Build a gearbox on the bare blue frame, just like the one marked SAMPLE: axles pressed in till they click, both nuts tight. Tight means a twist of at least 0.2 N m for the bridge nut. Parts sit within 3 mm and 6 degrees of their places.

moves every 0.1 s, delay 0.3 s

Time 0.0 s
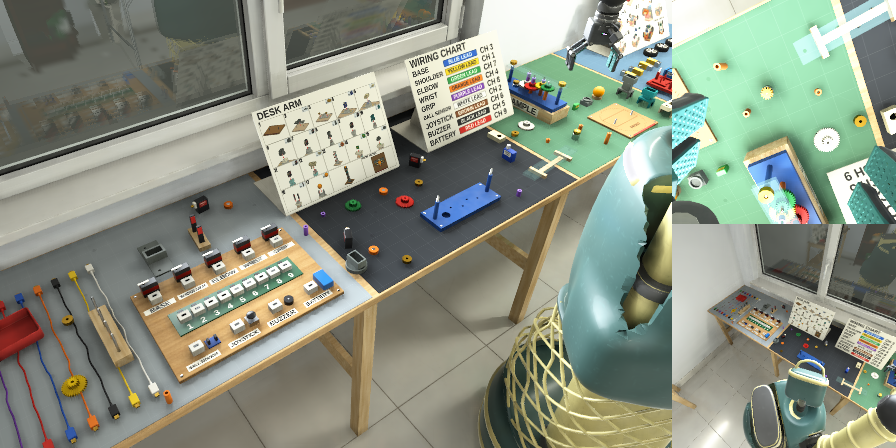C542 R693693651499600500400499507112e733585549

hold
R500498500
R500495500e500496500
R500491500e500490500
R500487500e500486500
R499483500e500483500
R499479500e500480499
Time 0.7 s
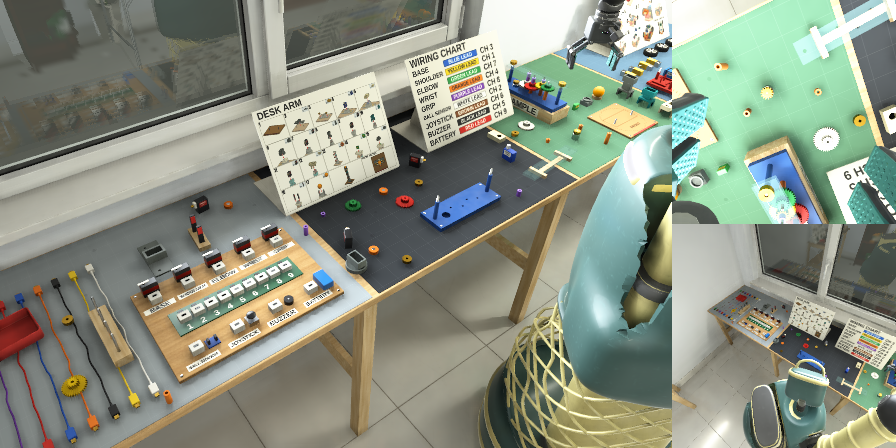C542 R693690651499600500400499507112e733583549

R500475499e500478498
R500475499e500478498
R500477500e500479499
R500479500e500480500
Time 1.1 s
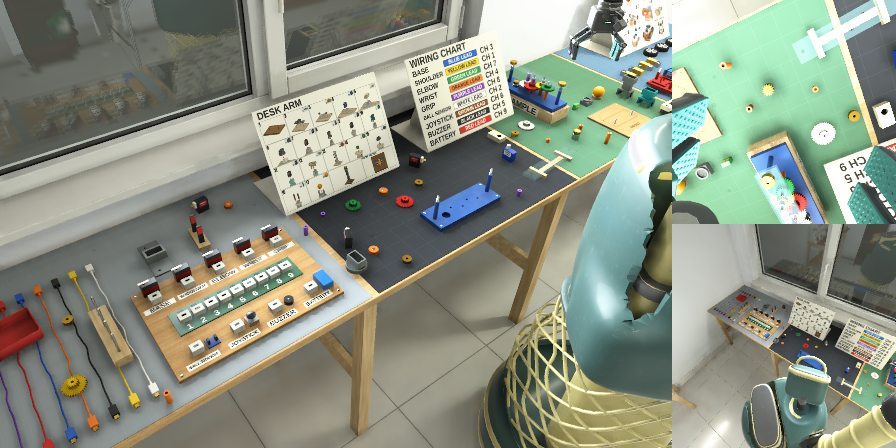C542 R693681651499600500400499507112e733575548

R500480500e500480500
R500481500e500480501
R500481500e500480501
R500479500e500480500
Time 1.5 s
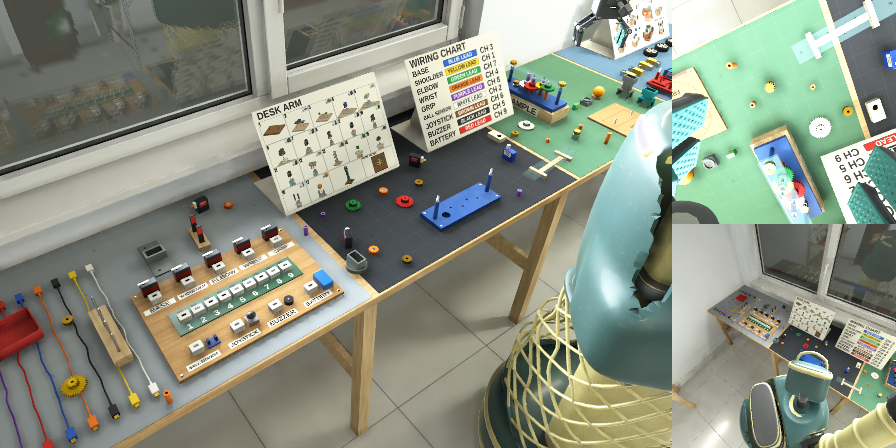C542 R693671651499600500400499507112e733566548

R500479500e500480500
R500481500e500480500
R499480500e500480500
R499480500e500480500
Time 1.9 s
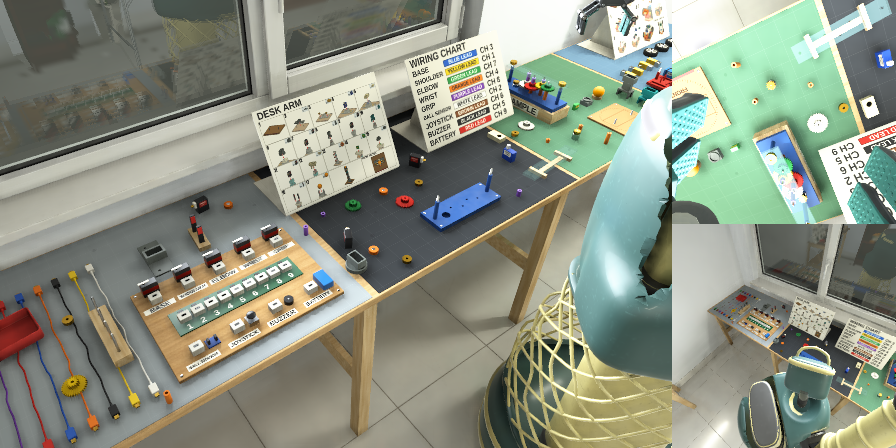C542 R693662651499600500400499507112e733557548

R500481499e500480500
R500480499e500480500
R500480500e500480500
R500480500e500480500
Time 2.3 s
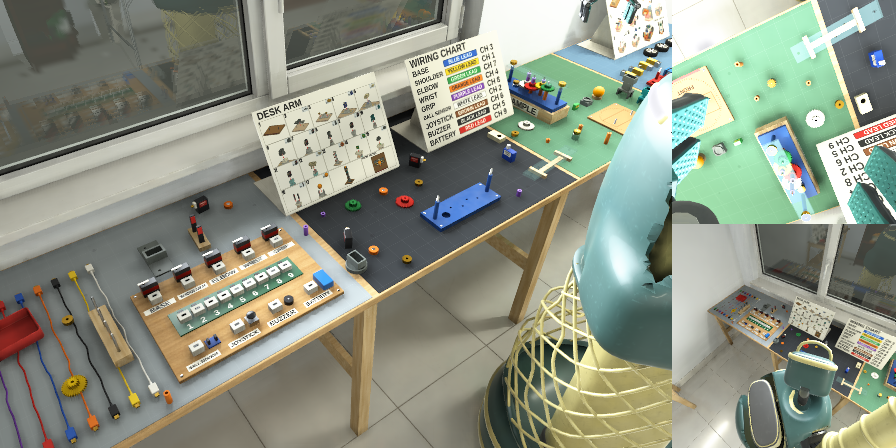C542 R693654651499600500400499507112e733548548

R500479500e500480500
R500479500e500480500
R500480500e500480500
R500481500e500480501
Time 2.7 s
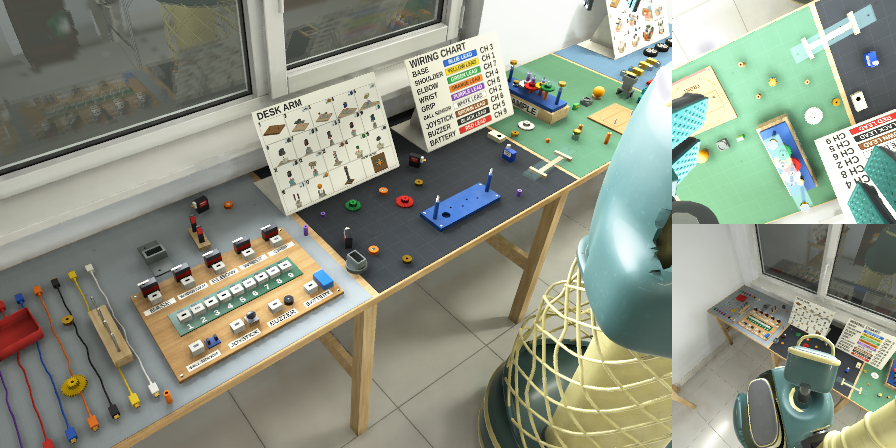C542 R693643651499600500400499507112e733539548

R499480500e500479500
R499479500e500479500
R500479500e500479500
R500480499e500479500
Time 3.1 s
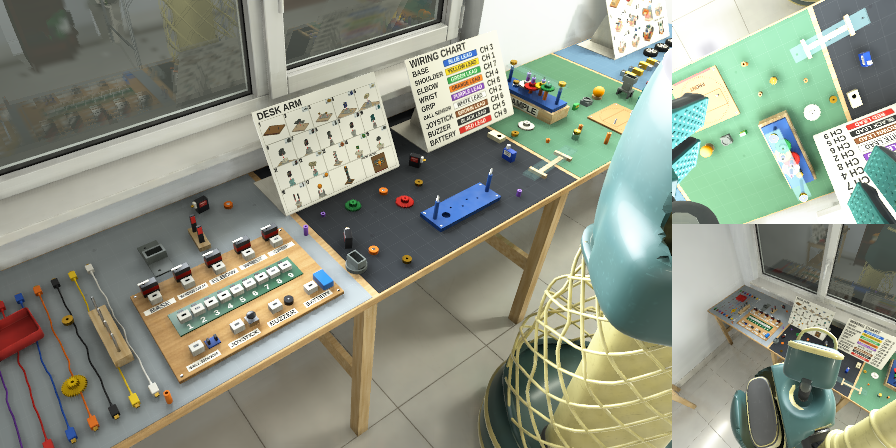C542 R693636651499600500400499507112e733530548

R500482499e500480501
R500486500e499481502
R500490500e499487502
R500494500e500494501
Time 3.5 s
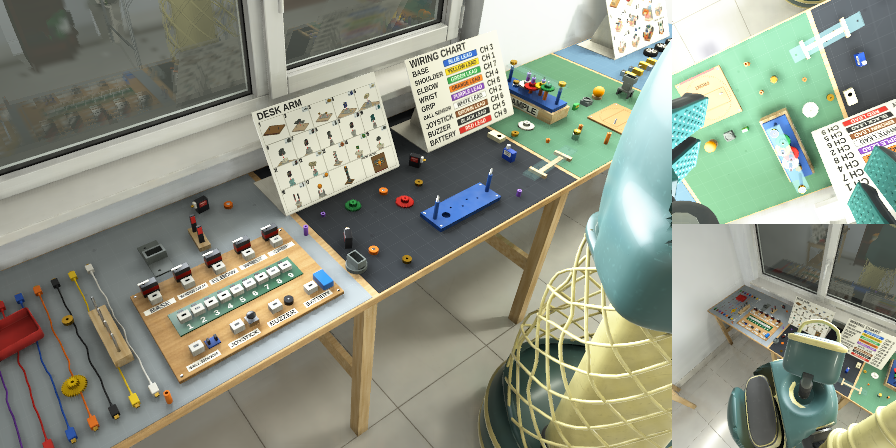C542 R693626651499600500400499507112e733521548

hold
hold
R499499500
hold
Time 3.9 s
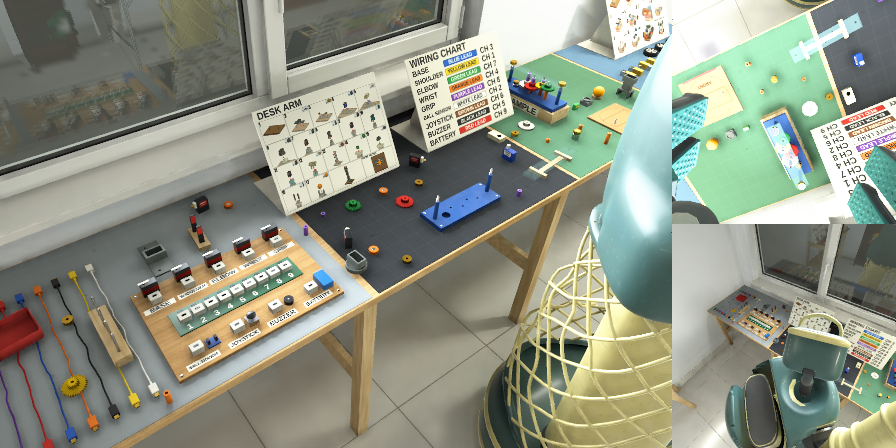C542 R693625651499600500400499507112e733517549

hold
R506503503500497500460
R511508506500494500460
R510523506500491500460
R506538504500488500460
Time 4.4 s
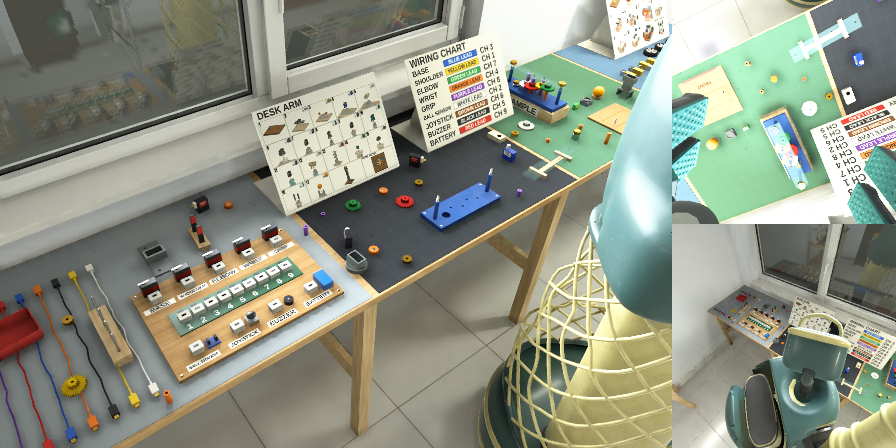C542 R693625651500600500400499505110e734517549

R502547502500486500468
R501552500500484500500
R501553500500484500500
R501553500500484500500
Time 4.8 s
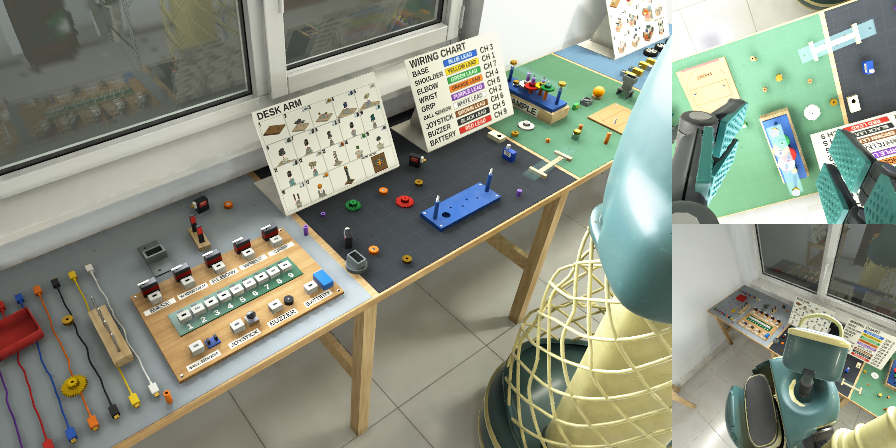C542 R697637653499600500400499490046e738522558

R501553500501483500500
R500553500501483500500
R500553500500484500500
R501553500500484500500e506527531
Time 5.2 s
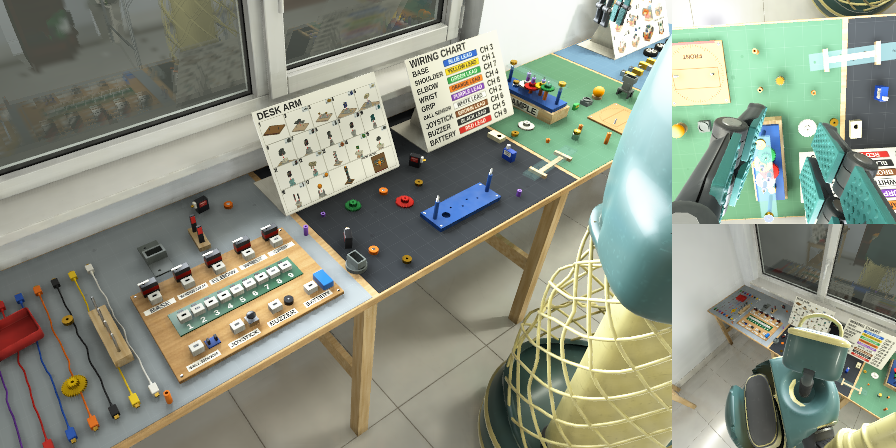C542 R697661654500600499406500466040e739530571

R501554500501484501500e505529530
R500554499501484501500e501530528
R500553499500484500500
R500552500500484500500
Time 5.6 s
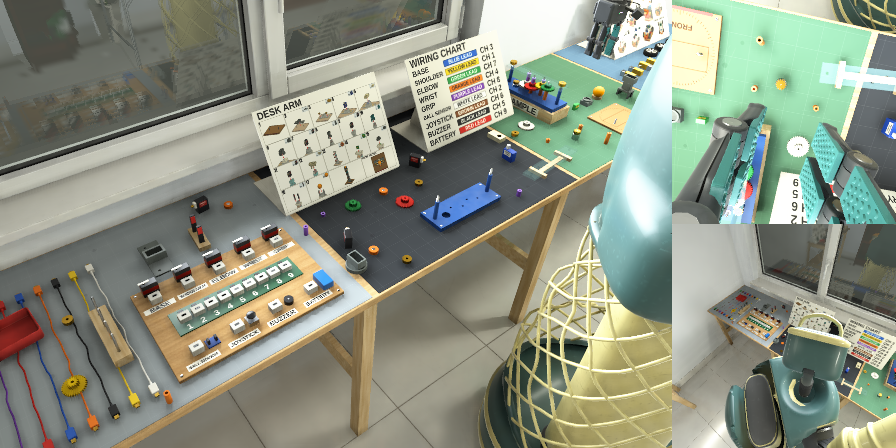C542 R697685654500600499417500444040e741543584

R500553500501484500500
R500553500501484500500
R499552499501484500500
R500551499500484500500
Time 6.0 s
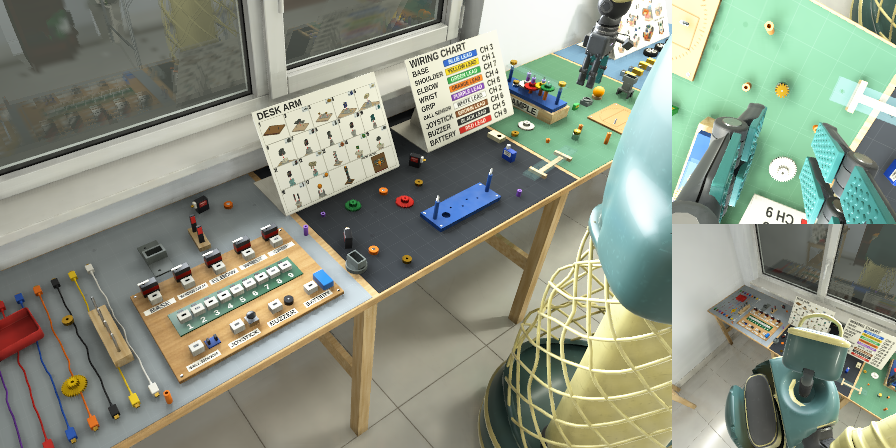C542 R697709654500600499434499425040e740558597

R500544500500487500500
R500535500501490500500
R500524500501494500500
R499515499
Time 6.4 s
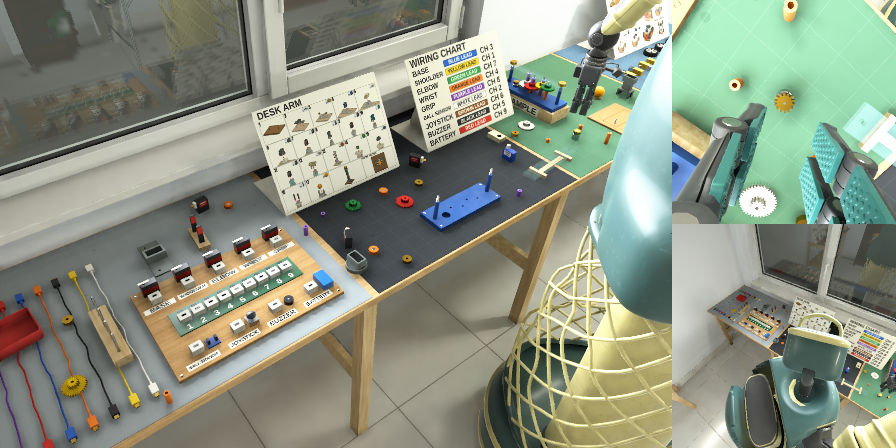C542 R697732654500600499454499411040e738574607

R500507500
hold
R500499500
hold
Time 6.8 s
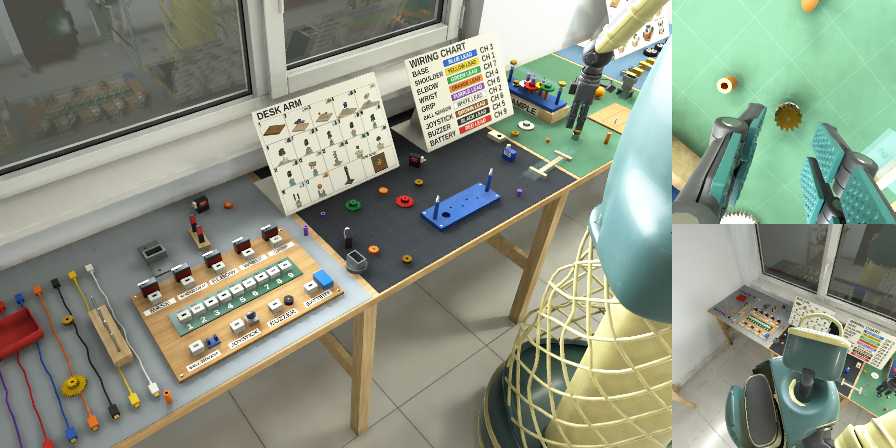C542 R697742654500600499461499408040e736580609

hold
hold
R501506501
R501513501
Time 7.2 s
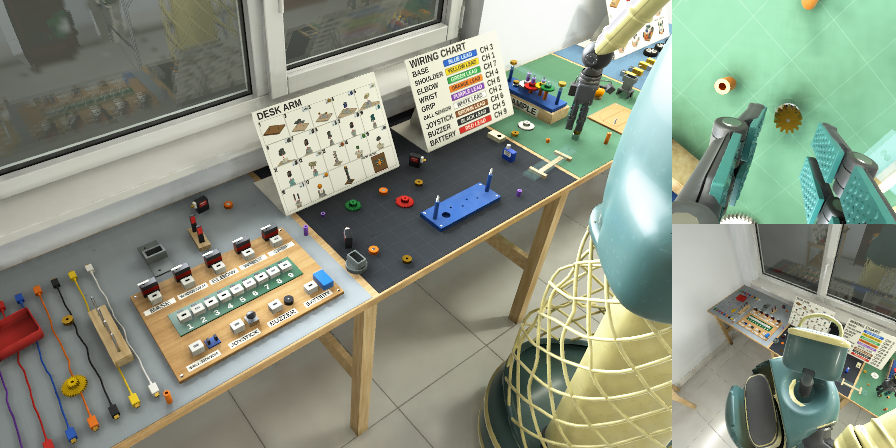C542 R697742654500600500460500408040e735580609

R500516501
R500515501
R500511500
R499507500
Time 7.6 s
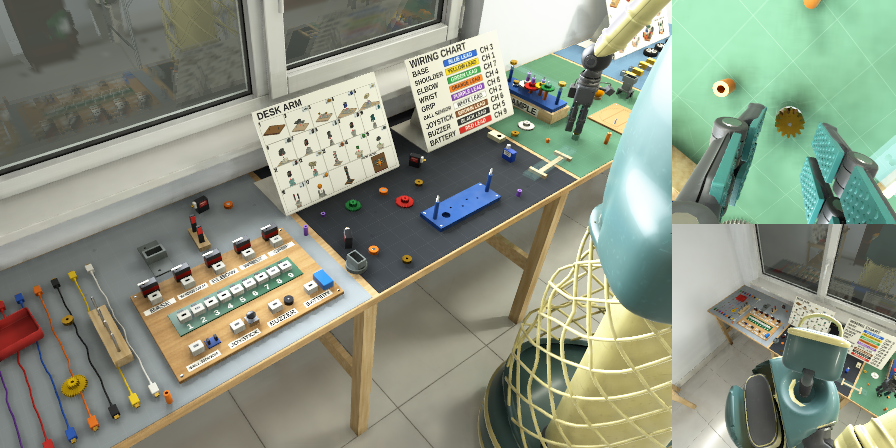C542 R698746654500600499460500408040e735583611

hold
R500501499
R500500499500500500477
hold
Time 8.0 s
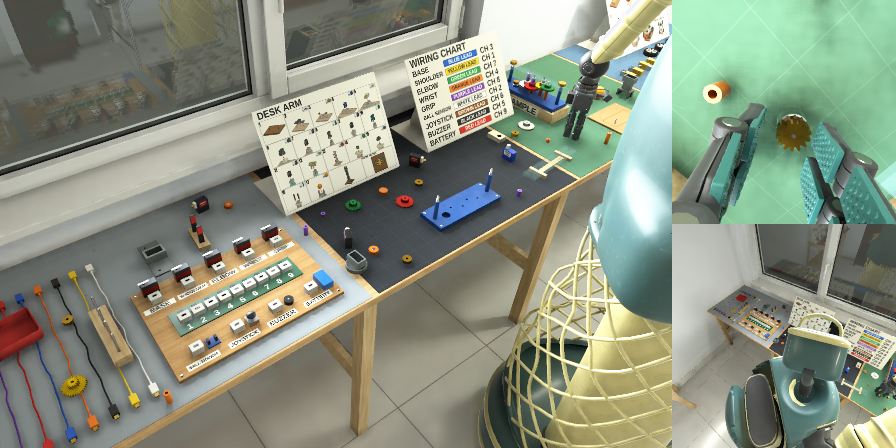C542 R698750654500600499460500408040e734586612

hold
hold
hold
hold
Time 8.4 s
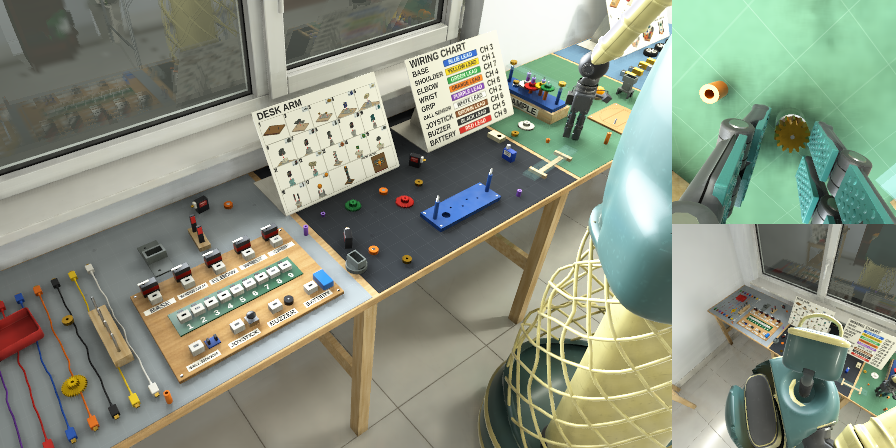C542 R698750654500600499460500408022e734586612

R500490500500500500492
R500478500e509484494
R500465500e513475490
R500456500e514468486
R500451500e514465484
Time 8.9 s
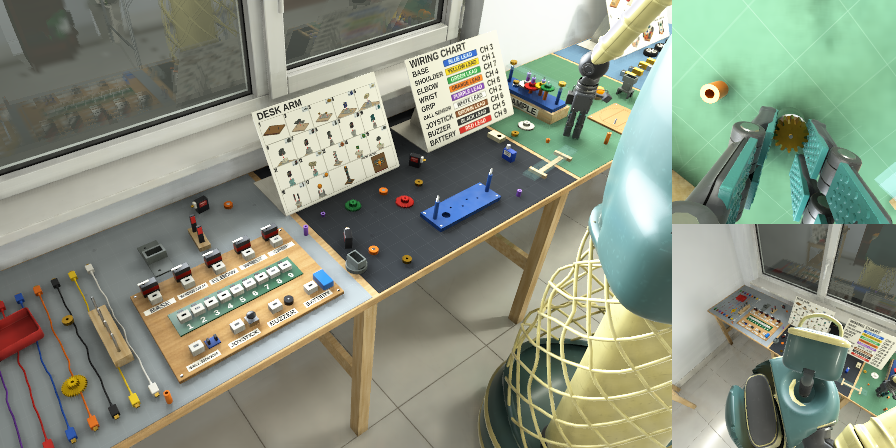C542 R698748654500600500460500408022e735583610

R499451500e515467483
R500452502e514470483
R499456502e513473483
R497463503e510480487
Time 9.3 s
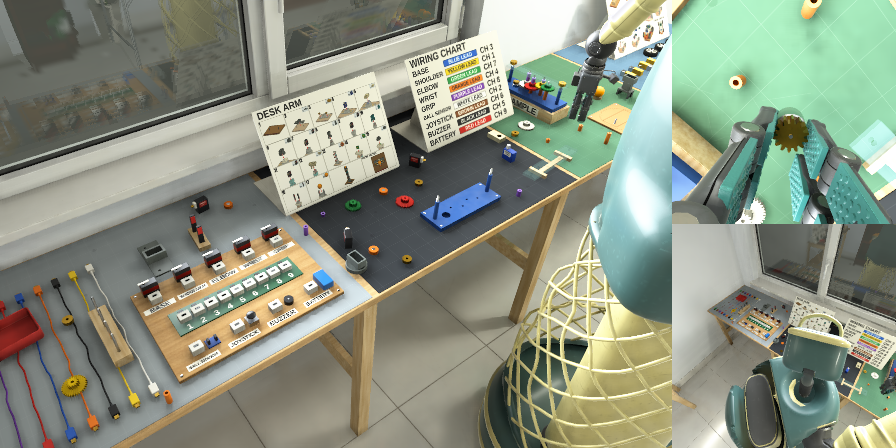C542 R697728654500600500460500408022e741568603

R495472504e507487491
R494485507e502496497
R494496508e498502502
R496500505e498503502
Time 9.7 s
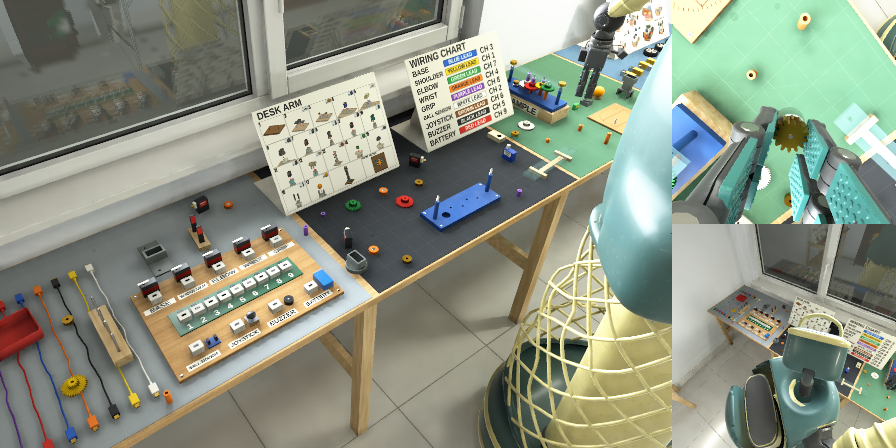C542 R697710655500600500460500408022e745558597

Re499501501
hold
hold
hold
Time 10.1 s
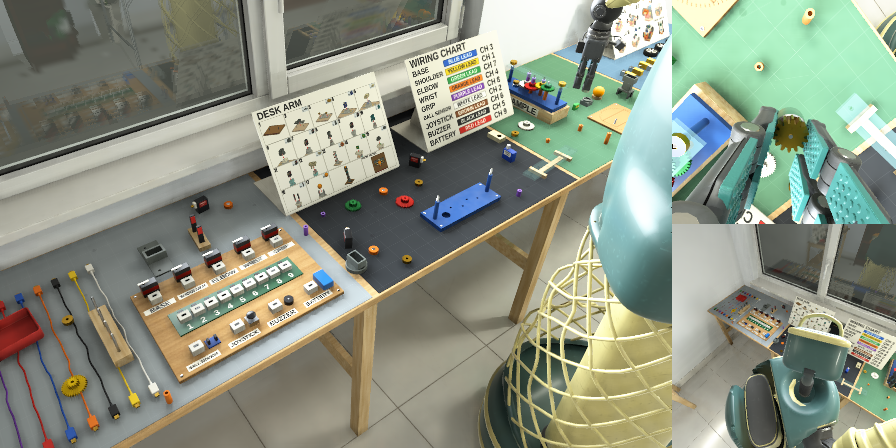C542 R695708658500600499460499408022e745559598

B497500506
B491500516
B485500527
R497498499 B480499537
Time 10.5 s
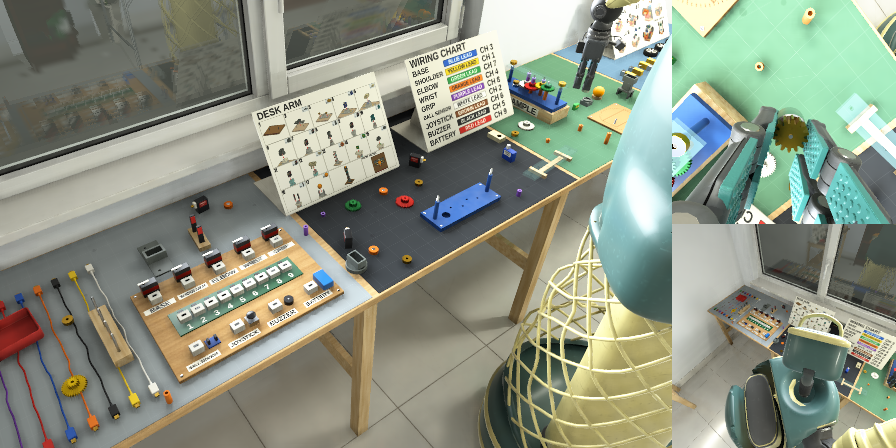C542 R694708658500600499460499408022e744559598

B474499547
B469498555
R500499498 B465498563
R499499498 B462498568
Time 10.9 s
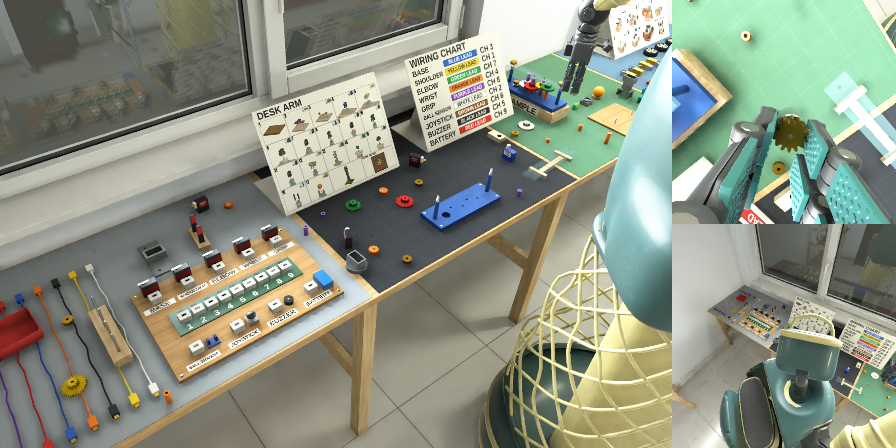C542 R673708648500600499471499404022e730559594

B459497572
B457497576
B456497577
R500499499 B457497577
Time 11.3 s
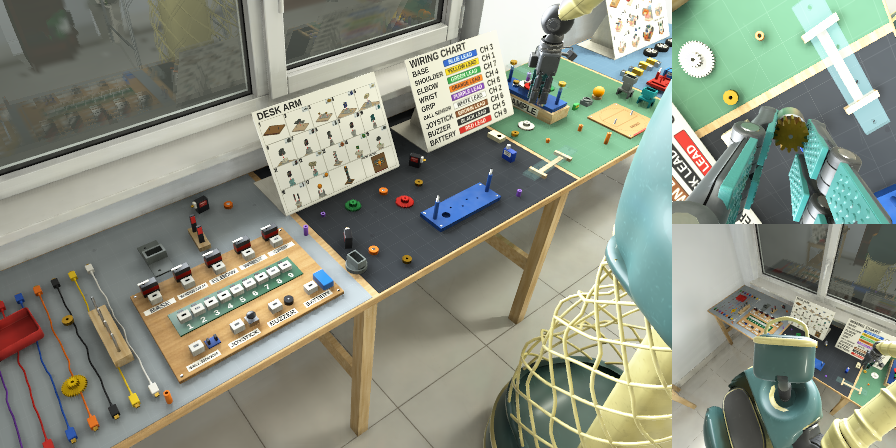C542 R643708628500600499489499401022e705559584

B458497574
B460497570
B463497566
B466498559
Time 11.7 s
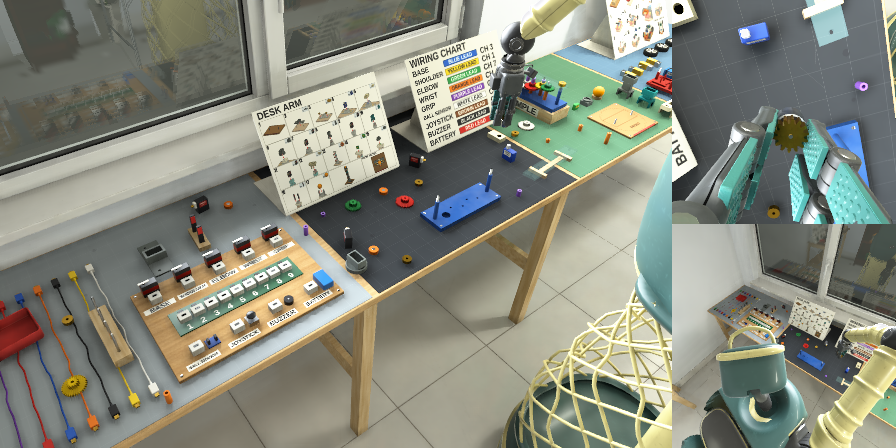C542 R609708594500600500512499401022e680559566

R501500501 B470498550
B476499543
B482499532
R500500502 B487499522
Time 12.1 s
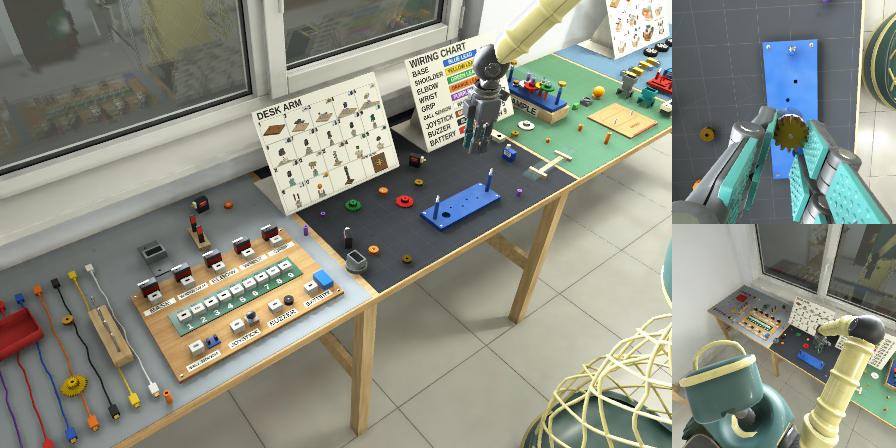C542 R589708560501600500531500405022e665559547

B493499512
R501500501
hold
hold
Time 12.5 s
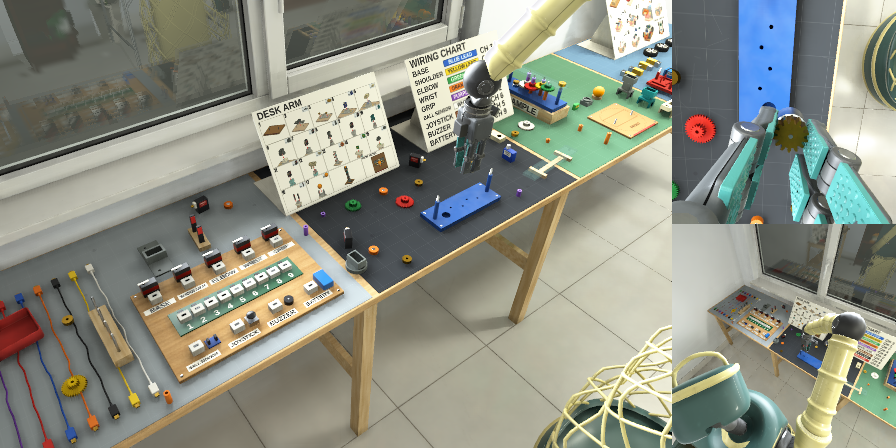C542 R582708544501600500540500408022e660559540

R500499500
hold
hold
hold
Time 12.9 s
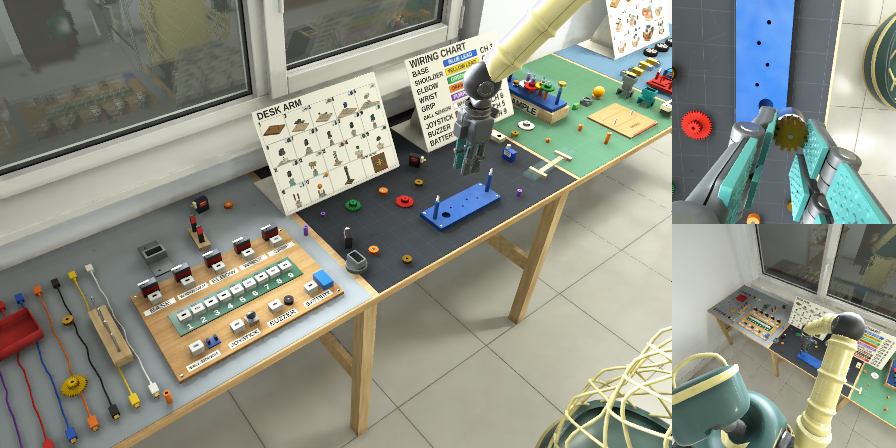C542 R582708544500600499540499408022e660559540

R490500502 B500500500
R480501504500499500500
R478510504
R480522504501499500500
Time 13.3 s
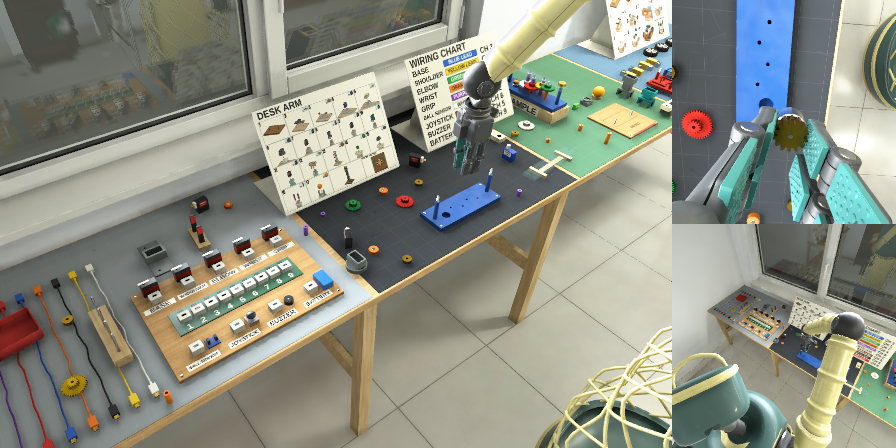C542 R582708545500600499540499408022e659560540

R487536503501498500500
R493546501
R497550500
R500549500
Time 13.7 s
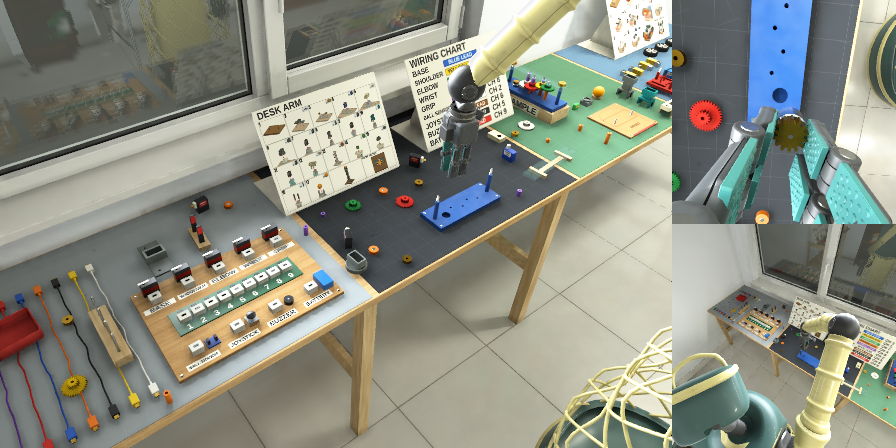C542 R573715546501600500542499409022e652570541

R501542500
R501533500
R500522500
R500514499
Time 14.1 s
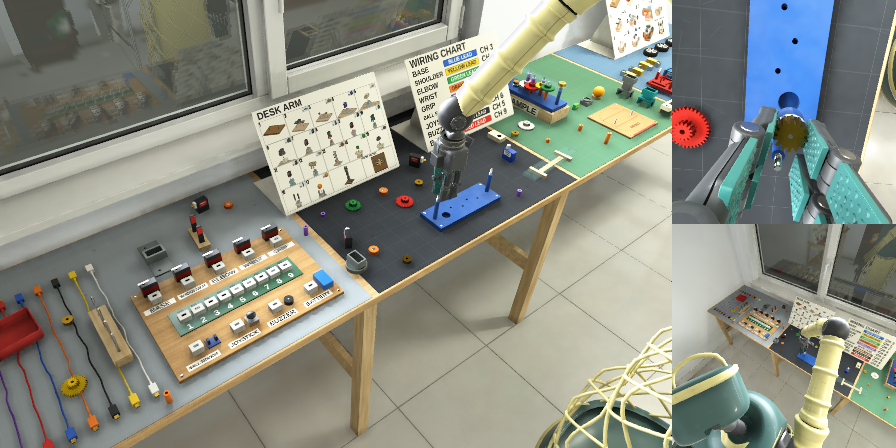C542 R572738547501600500543499410022e643585542

R500507500
hold
hold
hold
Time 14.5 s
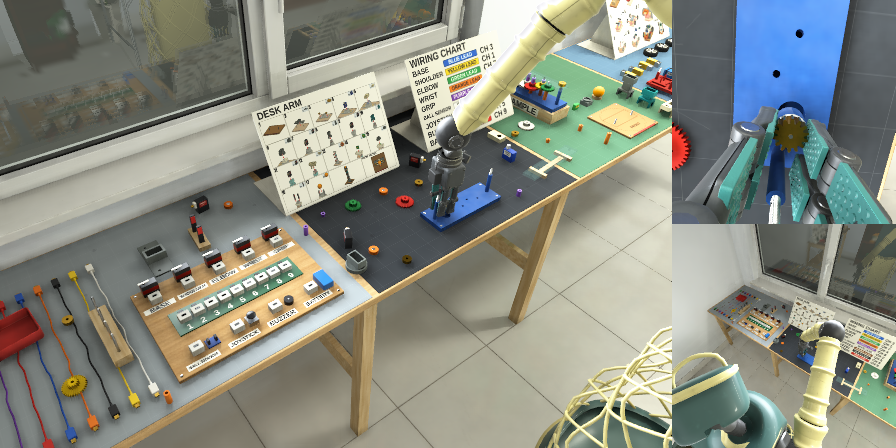C542 R572745547501600500543500410022e641590541

R501500499
R501502499
R501503500
R501503500
R501502500
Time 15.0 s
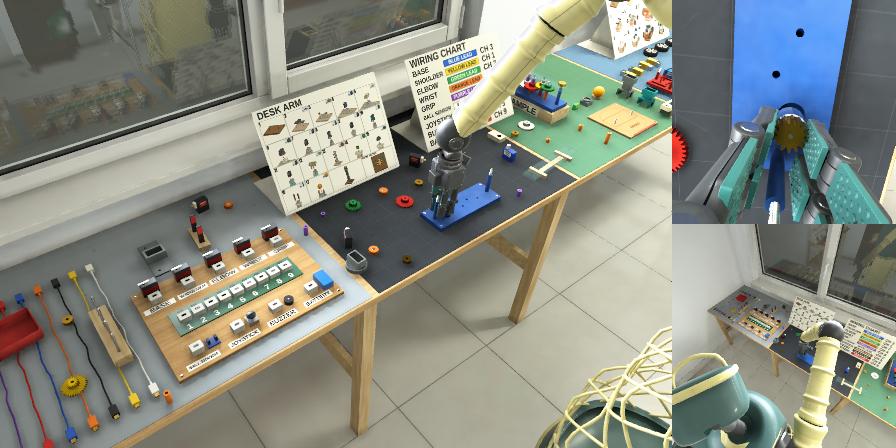C542 R572746547501600500543500409022e640590541

R500502500
R500503499e502503504
R500504499e501505504
R500505500e500504502
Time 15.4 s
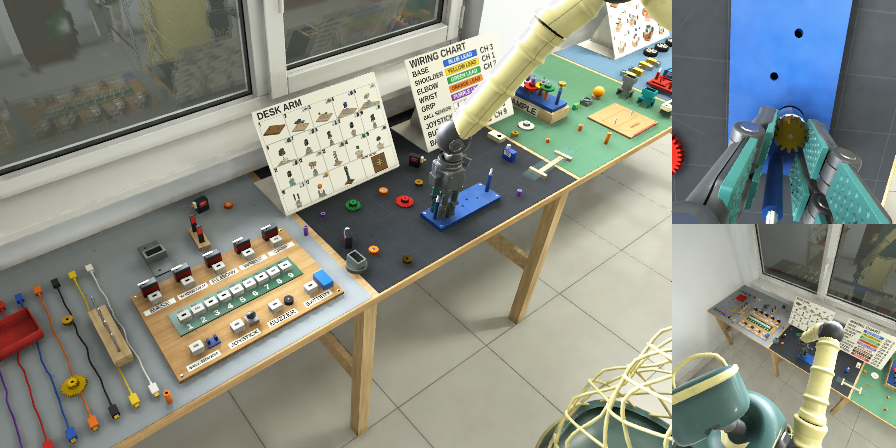C542 R572747547501600500543500409022e640591542

R500505500e499503500
R500504500e499503500
Re499502500
hold
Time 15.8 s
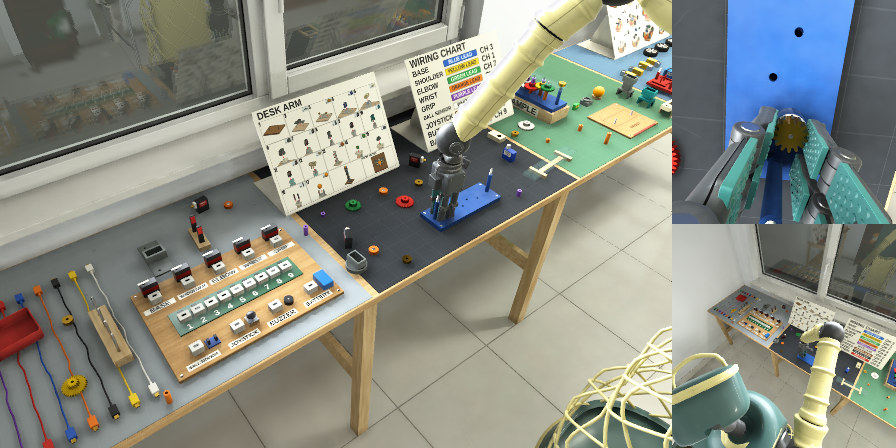C542 R572749547501600500542500409022e640593543

hold
hold
hold
hold
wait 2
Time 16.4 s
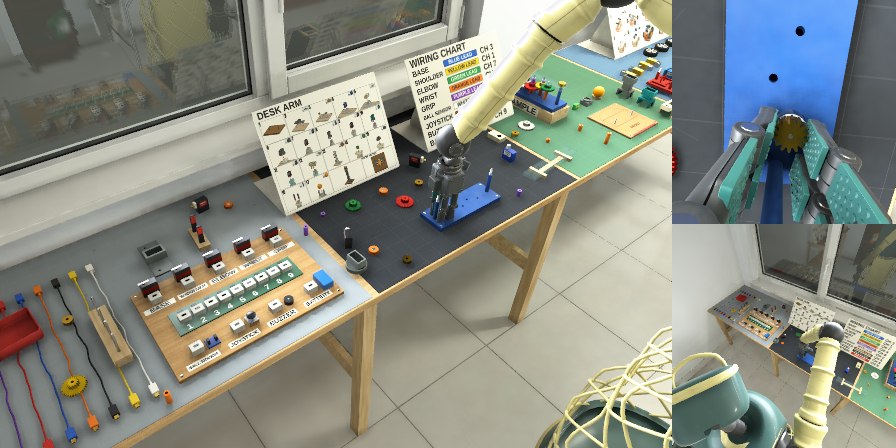C542 R572750547501600500542500409022e640593543

R500500499500500500515
R500500499500500500508
R500500500
hold
R500495500
R500485500
